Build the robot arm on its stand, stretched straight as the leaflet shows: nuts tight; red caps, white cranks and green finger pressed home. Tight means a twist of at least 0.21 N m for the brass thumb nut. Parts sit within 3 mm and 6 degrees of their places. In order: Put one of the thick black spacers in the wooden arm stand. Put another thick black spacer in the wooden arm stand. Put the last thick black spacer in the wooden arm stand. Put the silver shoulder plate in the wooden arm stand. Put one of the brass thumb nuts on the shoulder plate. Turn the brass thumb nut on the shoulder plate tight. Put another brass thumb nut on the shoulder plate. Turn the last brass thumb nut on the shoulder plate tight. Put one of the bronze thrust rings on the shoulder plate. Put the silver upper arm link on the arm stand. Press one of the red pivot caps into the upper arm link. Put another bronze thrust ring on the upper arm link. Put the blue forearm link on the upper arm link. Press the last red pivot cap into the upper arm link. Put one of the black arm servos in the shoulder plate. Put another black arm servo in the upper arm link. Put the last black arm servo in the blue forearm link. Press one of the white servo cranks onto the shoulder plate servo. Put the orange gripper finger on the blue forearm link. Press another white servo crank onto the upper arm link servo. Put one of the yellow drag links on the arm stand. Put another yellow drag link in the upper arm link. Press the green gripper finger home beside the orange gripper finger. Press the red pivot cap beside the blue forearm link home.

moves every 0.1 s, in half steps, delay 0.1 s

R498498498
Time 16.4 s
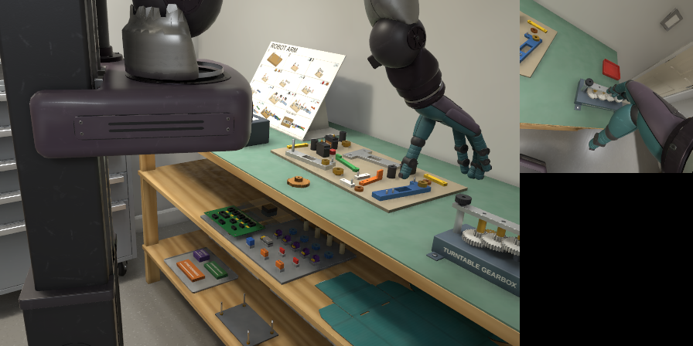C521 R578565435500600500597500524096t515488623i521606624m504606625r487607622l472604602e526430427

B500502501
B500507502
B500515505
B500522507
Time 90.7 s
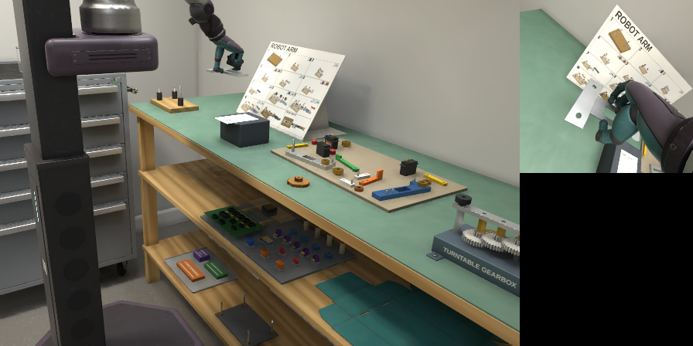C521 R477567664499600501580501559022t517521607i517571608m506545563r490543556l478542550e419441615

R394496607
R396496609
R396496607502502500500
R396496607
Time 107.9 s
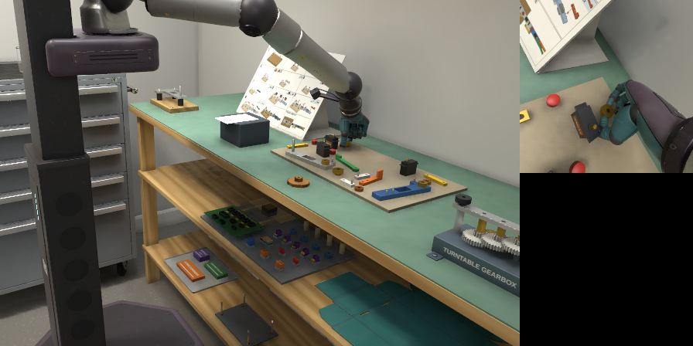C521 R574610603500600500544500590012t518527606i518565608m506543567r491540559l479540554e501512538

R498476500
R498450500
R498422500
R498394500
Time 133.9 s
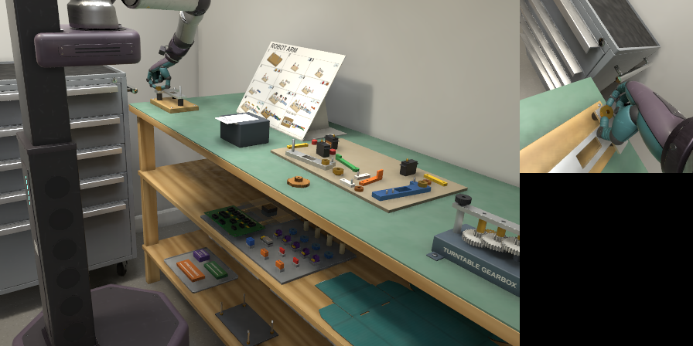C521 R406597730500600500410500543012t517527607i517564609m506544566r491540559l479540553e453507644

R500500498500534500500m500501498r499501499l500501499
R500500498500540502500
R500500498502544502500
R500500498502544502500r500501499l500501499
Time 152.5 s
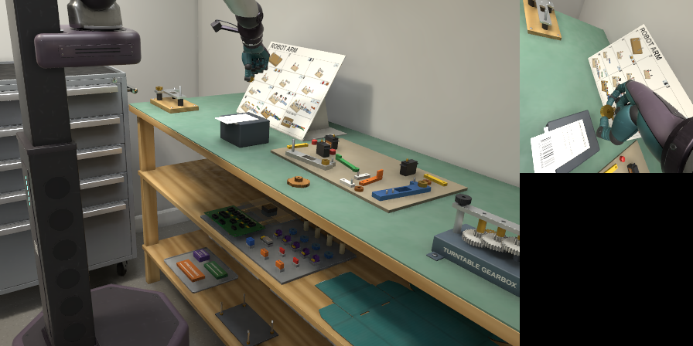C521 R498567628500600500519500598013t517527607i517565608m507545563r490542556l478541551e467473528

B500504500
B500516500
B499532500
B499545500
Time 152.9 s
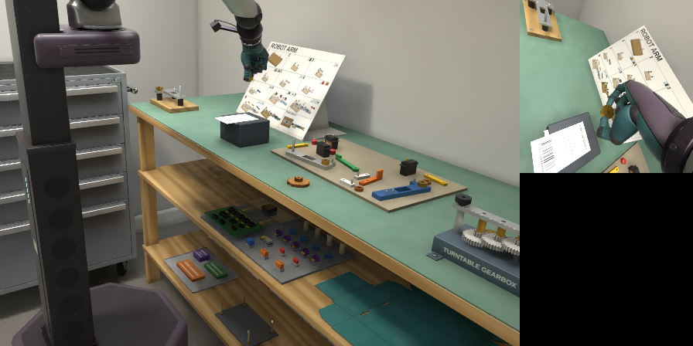C521 R496567631500600500519500598013t517527607i517565608m507545563r490542556l478541551e465473530

B499552501
B499551501
B499543500
B499529500
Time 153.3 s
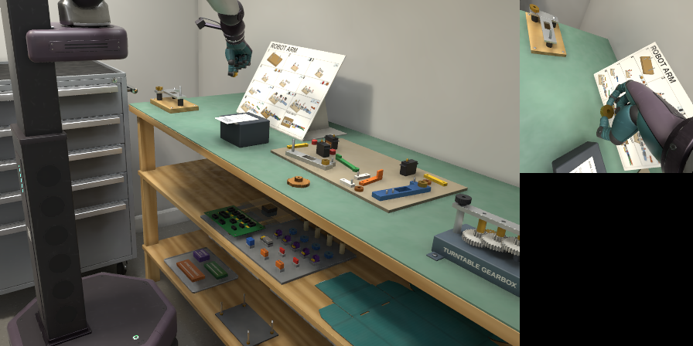C521 R483567650500600500519500598013t517527607i517565608m507545563r490542556l478541551e454473548

hold
hold
hold
hold
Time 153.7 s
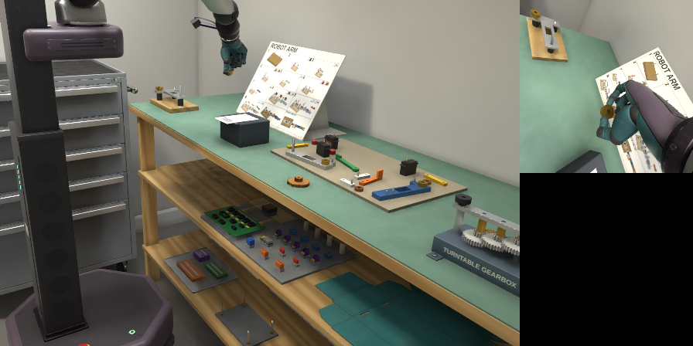C521 R480567653500600500519500598013t517527607i517565608m507545563r490542556l478541551e449473554

hold
hold
Rt500508496i501492497r500501499
hold
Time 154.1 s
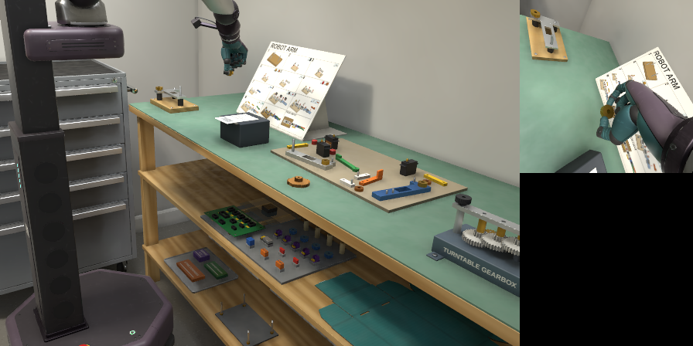C521 R480567653500600500519500598013t517527607i517565608m507545563r490542556l478541551e449473554

hold
R481498524500490500500
R462498551500478500500
R441498579500466500500t500506496i501493497
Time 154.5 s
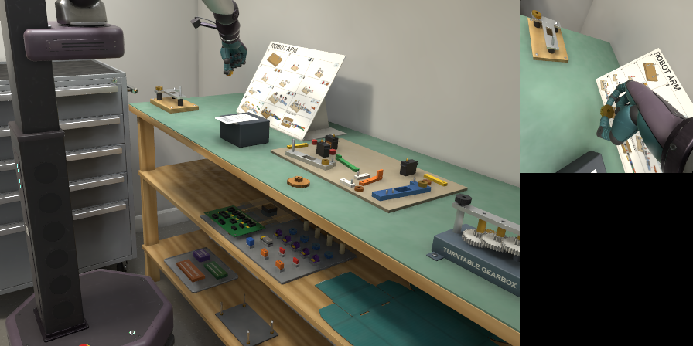C521 R479567655500600500516500599013t517527607i517565608m507545563r490543556l478541551e450473554

R431500595500458500500t500503497i501495498e545530561
R422500606500454500500t500502498i501496499m500500501r500500501e551538573
R420498610500452500500l500500501e552544582
R418498610500452500500m500500502r500500502
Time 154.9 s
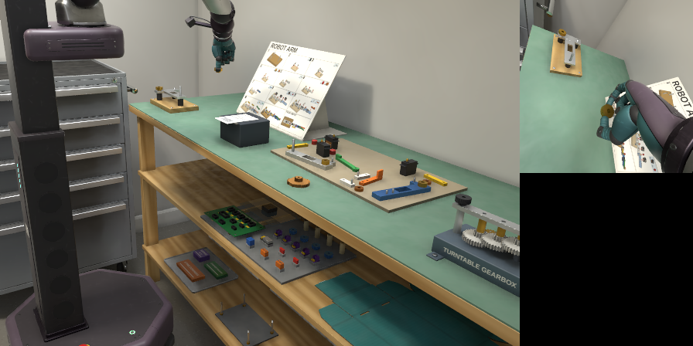C521 R469567670500600500493500600013t517528606i518566609m507545563r490543556l478541551e456477563

R418498610500452500500
R418498610500452500500
R418498608500450500500e535548613
R418498608500450500500
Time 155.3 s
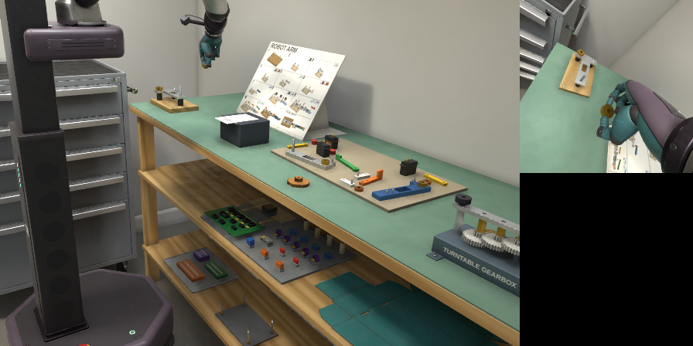C521 R456567689500600499467501594013t517528606i518566609m507545565r490543558l478541552e464483579

R418500608500452502500
R418498610500452502500
R418500610502452500500t500503498i501494497m500500499r499500499e504548632
R418498610502452500500t500504498i501493497
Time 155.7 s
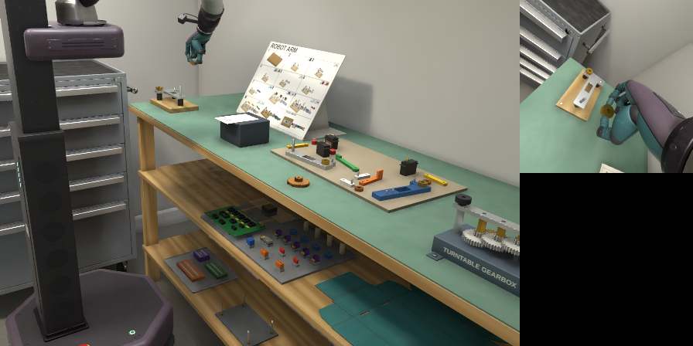C521 R443567707500600499442501582013t517528606i518566609m507545565r490543558l478541552e468490599

R418500608502452500500t500505498i501492497l500500499
R420500608500452500500t500506497i501492497m500500499r500500499
R420508606500452500500i501491497e459542648
R425530599500456500500t501507497
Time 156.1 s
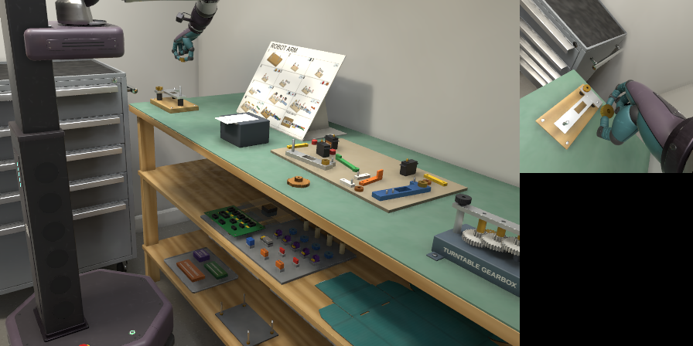C521 R430567725500600499422501563012t517528606i518565608m507545564r490543556l478541551e466497622

R434558588500460500500
R453592560500472500500i502491496
R472614534e461580559
R489612511
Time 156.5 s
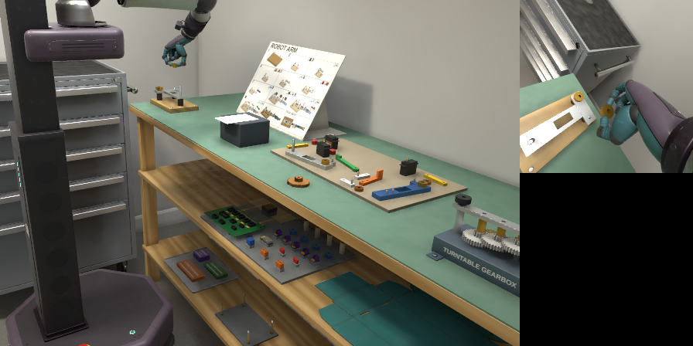C521 R420578739500600499411501545012t517527607i518565608m507545563r490543556l478541551e458506643

R496596500502498500500
R500562498
hold
Rt500504497i500494497m500500499r500501499
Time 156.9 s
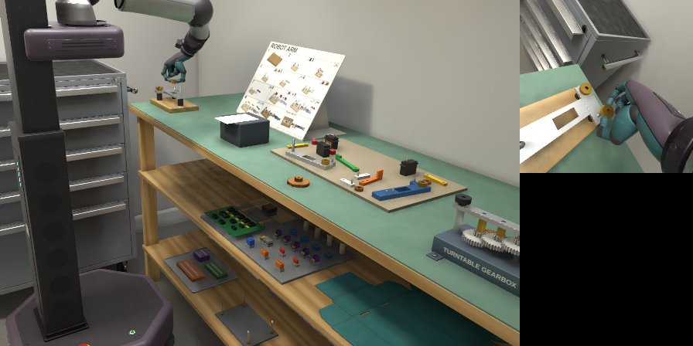C521 R420592740500600499410500544012t517527607i518565608m507545563r490543556l478541551e454516647

R500500496t500502498i500496498r500501500
Rm500500501r500500501l501500501
hold
Rm500500502
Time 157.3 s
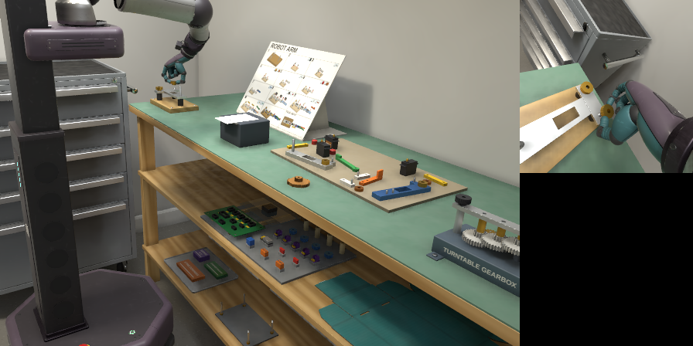C521 R420593740500600499410500544013t517528606i517566608m507545563r490543557l478541552e454517647

hold
R501498494
hold
hold
hold
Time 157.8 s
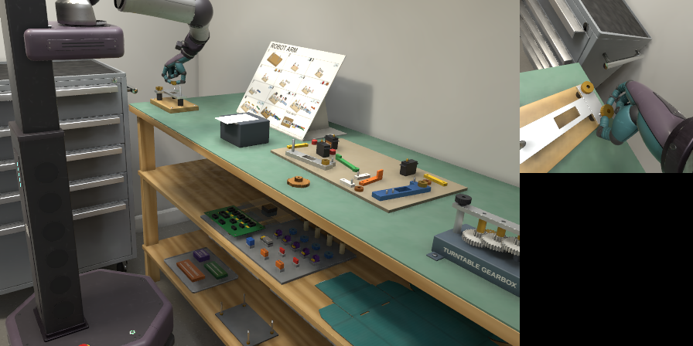C521 R420593739500600499410500544013t517528606i517566608m507545565r490543557l478541552e454517646

hold
R498504498498500498500
R498512498498500496500
R498514498
R500512498
R500508498
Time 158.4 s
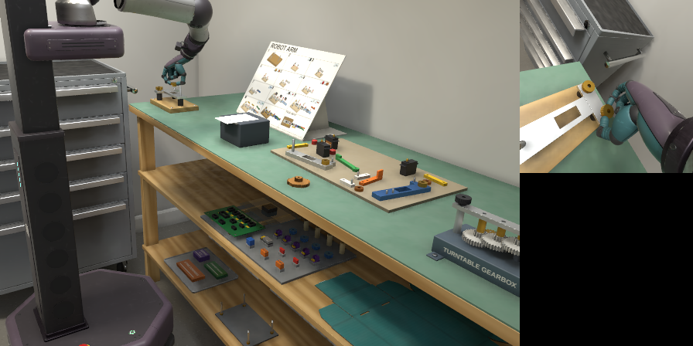C521 R420595739501600498410502544013t517528606i517566608m507545565r490543557l478541552e454517647

R500506498
R500506498
R500504498r500499501
hold
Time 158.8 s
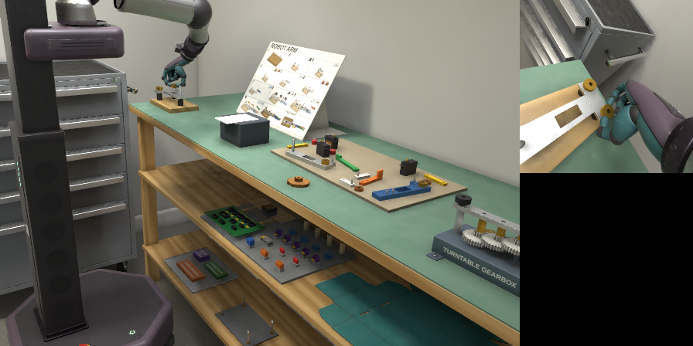C521 R420596739502600498410502544013t517527606i517566608m507545565r490543557l478541552e453518648

Rt500503498i501494498
Rt500504498m500500499r500501499
Ri501493497r500501498l500500499
Rt499505498i501492497
Rt500506498m500500499
R498502496t500503499i501496499
Rt501500500i500500501m500500501r500500501l500500501
Rt500498500i500502500m500500501
Rt499495501i499504500
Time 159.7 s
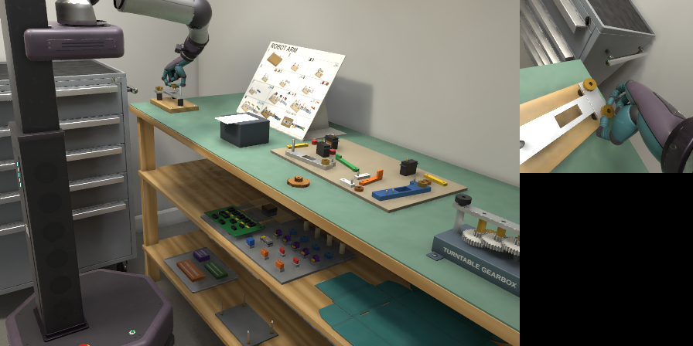C521 R420597739502600498410502544013t518527606i518566608m507545563r490543556l478541551e453518648

Rt499493500i499507499m500499502r500500502l500500501
Rm500499505r500500503l501499504
Rt500498500i500503500m500500506r500498506l500499503
Rm500500506l501498505
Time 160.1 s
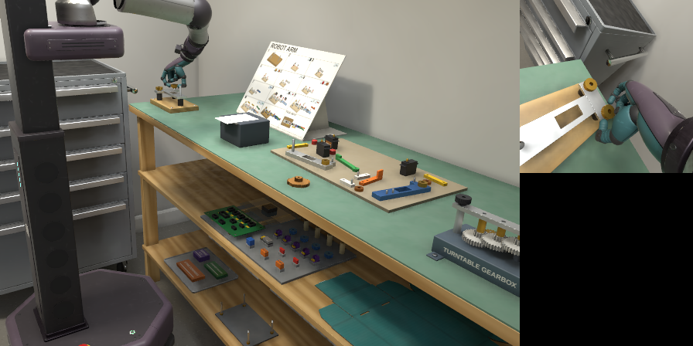C521 R420597739502600498410502544022t517521606i517572607m507544566r490543559l478541553e453518648

Rt500501500m500500505r500500502
Rr500500502l501499503
R502490498m500500502r500500502
R502476498504500504500l500500501
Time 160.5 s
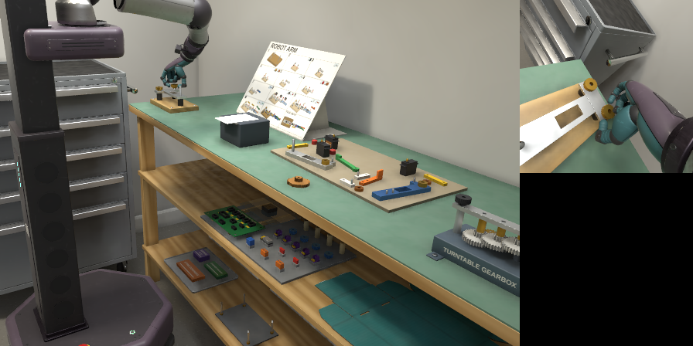C521 R420597739502600498410502544022t517521607i517573608m507544573r490541563l479539558e453518648

R505470495l500500501
R511474491r500499501
R513488490
R509502493
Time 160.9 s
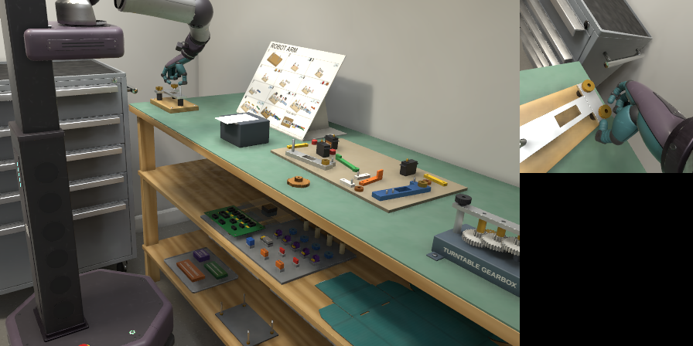C521 R421594739500600500410500544022t517521606i517573608m507544574r490541565l479539559e455517646

R504510496
R502512496
R506510501
R517508508
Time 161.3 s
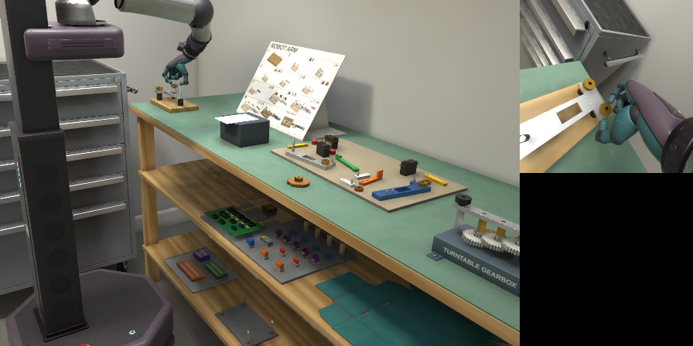C521 R422594739500600500410500544022t517521606i517572607m507544574r490540566l479539560e455517645

R529506511e489516511
R539502505
R541502491
R535502474i500495500
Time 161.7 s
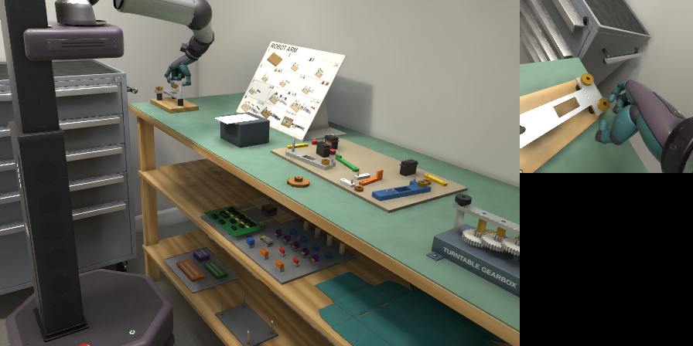C521 R425595741500600500410500544024t517521606i516576608m507544574r490540566l479539560e454519647

R523502459
R504504451i501493499
R482504452i501493499
R464504464500496500500
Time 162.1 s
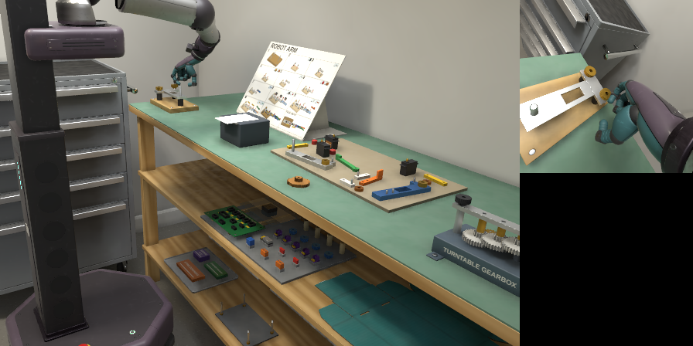C521 R430595737500600500411500545021t517521606i517571607m507544574r490540566l479539560e456518642

R458504483i500500501
R460504503i499503501
R466504518i499505501
R476502533i499507502
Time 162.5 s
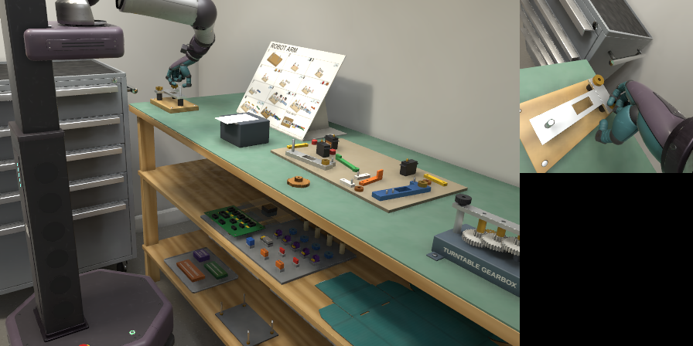C521 R425595733500600500410499544018t517521606i518565606m507544574r490540566l479539560e458518640

R493500541i498510504
R515500545i497511504
R537500538i497510504e481512528
R540502513i498503501
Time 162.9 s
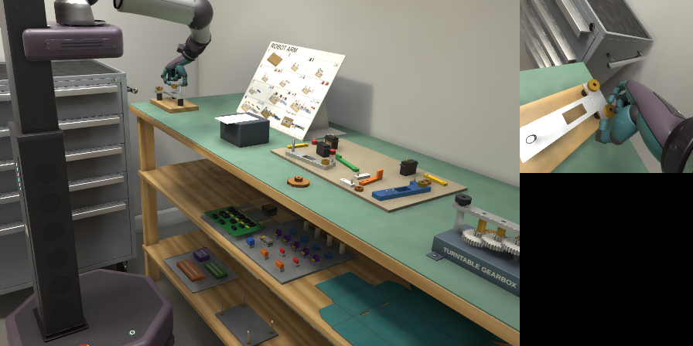C521 R422595738500600501410499543023t517521606i517575608m507544574r490540566l479539560e455518645

R537498490i499500501
R531496472i499498500
R518498462i500495499
R503500453i501491498
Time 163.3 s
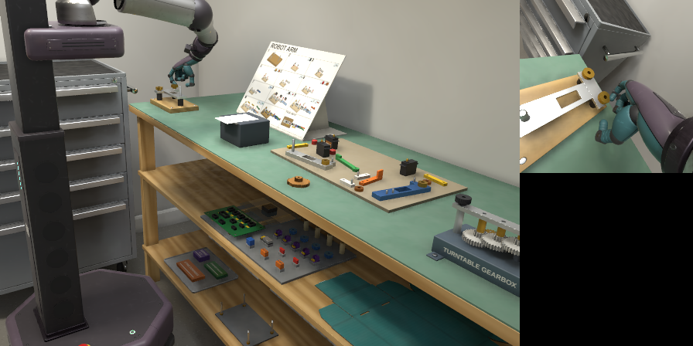C521 R428595740500600500410500544027t517521606i515582610m507544574r490540566l479539560e454519646

R482500452i501488497
R460502454i502488496
R443502464i502487495
R451502494
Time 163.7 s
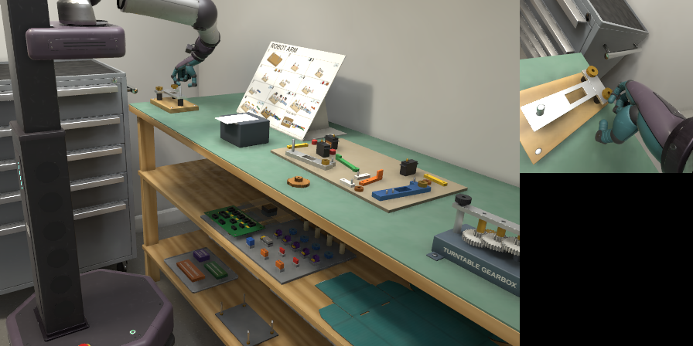C521 R429595735499600500411499546021t517521606i517570606m507544574r490540566l479539560e458518640

R466502522i499500500
R480500535i499503502
R499498538i498507503
R517498542i498509504e478512535
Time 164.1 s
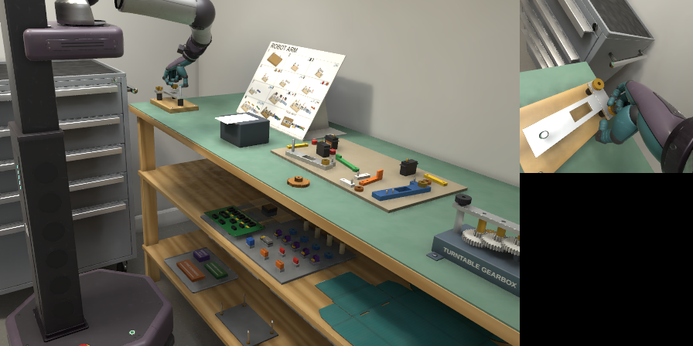C521 R421596734500600499410500543018t517521606i518564604m507544574r490540566l479539560e456518642

R539500538i497508504e483512524
R544502515i498502502
R541500491
R533496472i500498500
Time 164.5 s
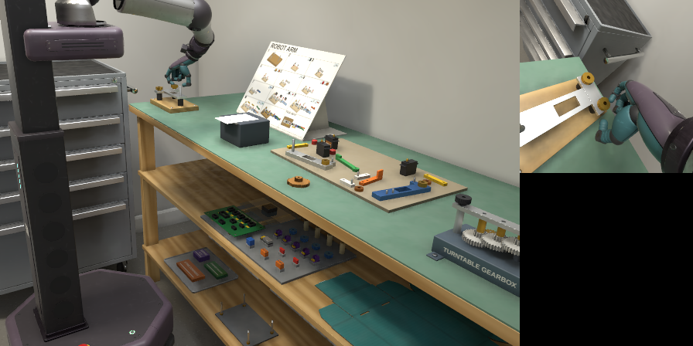C521 R425596741500600500410500543024t517521606i516577609m507544574r490540566l479539560e453519647

R520496461i500495499
R503498453i501492498
R482500450i501489497
R462502454i502490496
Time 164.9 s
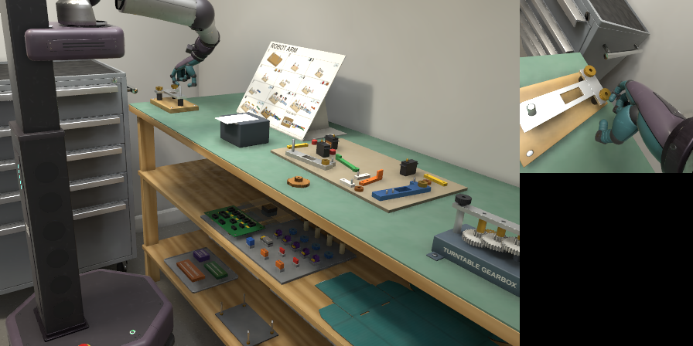C521 R430595738500600501411500546026t517521606i515579610m507544574r490540566l479539560e456518643

R450502472i500496498
R458502501
R466502522i499501501e485506524
R478500535i499504502e478510535
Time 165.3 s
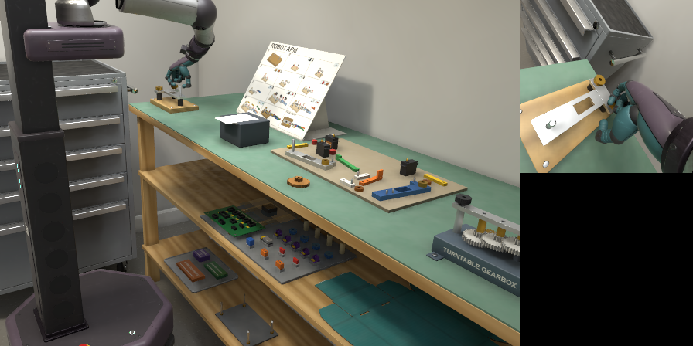C521 R424595733500600500410500544019t517521606i518566605m507544574r490540566l479539560e458518640

R495498541i498508503
R517498544i498509503
R539500538i497508503
R544502513i498502501
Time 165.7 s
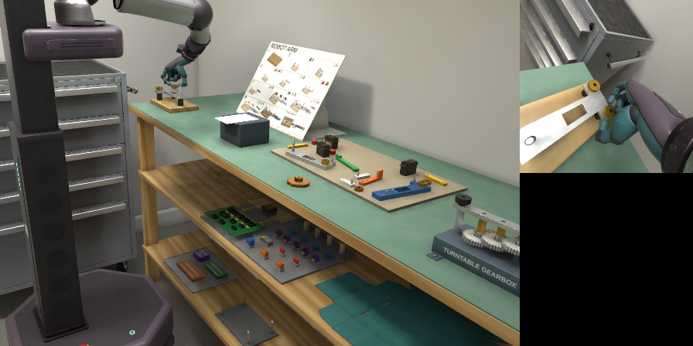C521 R421595738500600501410500543022t517521606i517573607m507544574r490540566l479539560e454519645

R539500489
R531496472i499498500
R520496461i500496500
R503498453i500492499
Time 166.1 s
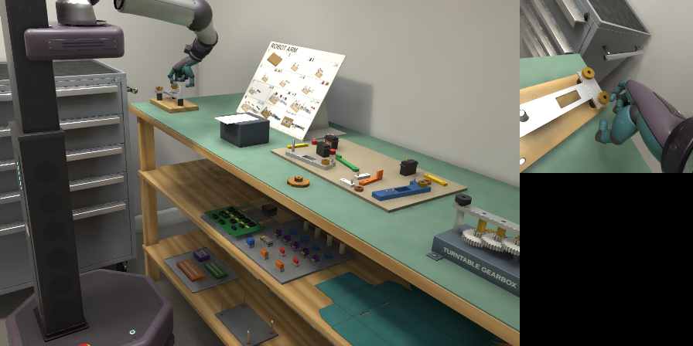C521 R428596740500600500410500544026t517521606i515581609m507544574r490540566l479539560e454519646

R484500450i501489498
R462502454i501488497e513504474
R445504464i501490496
R453504497
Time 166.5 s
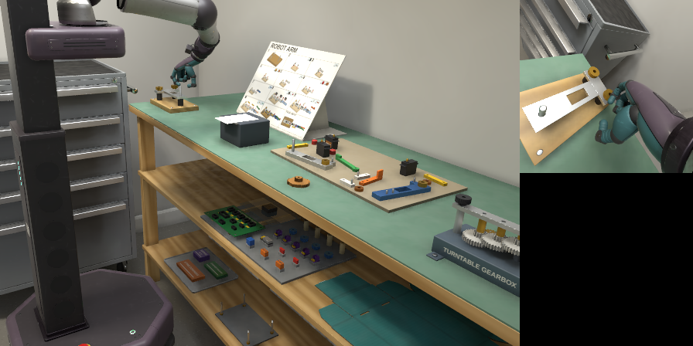C521 R429595734499600500411499545020t517521606i517569607m507544574r490540566l479539560e458518640

R464502520i499501500
R478500535i499504501
R488498536i498508503
R500498530i497509504
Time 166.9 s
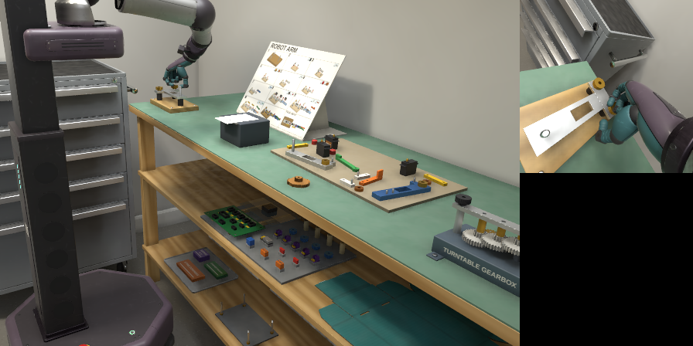C521 R422596734499600500410500543018t517521606i518565604m507544574r490540566l479539560e456519642

Ri496510505
hold
hold
Ri499500500
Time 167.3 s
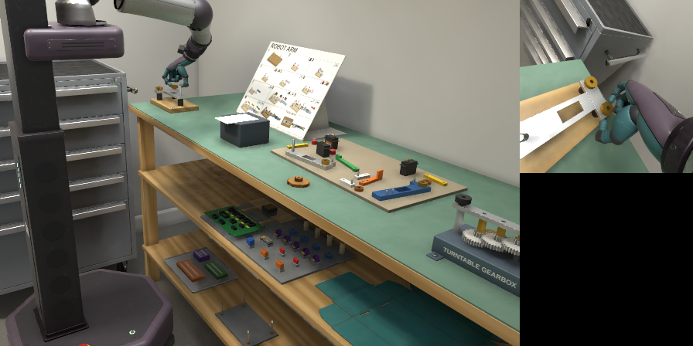C521 R422596739500600500410500543023t517521606i516575609m507544574r490540566l479539560e454519646

Ri500498499
Ri501497499
R506498501
R517498510
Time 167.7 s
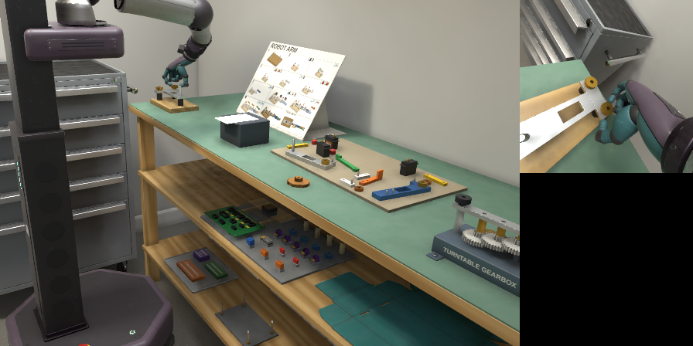C521 R422596739500600500410500543023t517521606i516574608m507544574r490540566l479539560e455519646

R528498513i500498499
R539498505i500497499
R541498491i500496498
R537498473i501495498
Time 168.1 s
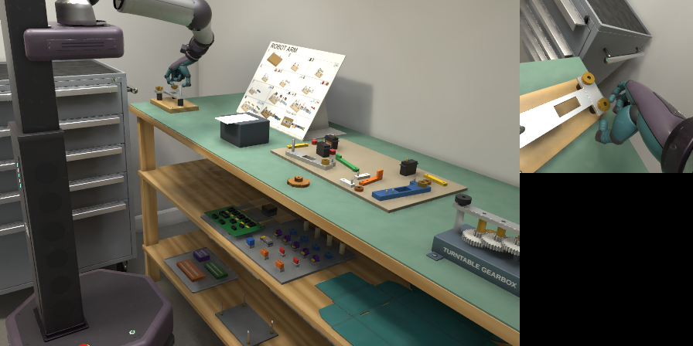C521 R424596741500600500410500543024t517521606i516576608m507544574r490540566l479539560e453519647

R524500461i501493498e518504468
R502500451i501491498e521504459
R480502452
R466502464
